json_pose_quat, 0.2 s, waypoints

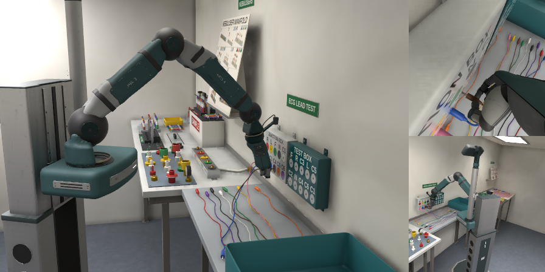R 548 354 125, 0 68 -73, 30 -70 -65, 1, tips 18 35 106, 19 56 108, 6 45 63. Base. Camera 652 -1091 575, -21 95 -22, 98 22 0
{"arm": {"position": [0.548, 0.354, 0.125], "rotation": [0.360, -0.921, -0.140, -0.057], "gripper": 0.001, "thumb": [0.018, 0.035, 0.106], "index": [0.019, 0.056, 0.108], "middle": [0.006, 0.045, 0.063]}, "base": [0.000, 0.000, 0.000]}

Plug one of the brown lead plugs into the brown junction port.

{"arm": {"position": [0.550, 0.356, 0.125], "rotation": [0.360, -0.922, -0.134, -0.054], "gripper": 0.000, "thumb": [0.019, 0.045, 0.101], "index": [0.021, 0.046, 0.102], "middle": [0.006, 0.045, 0.064]}}
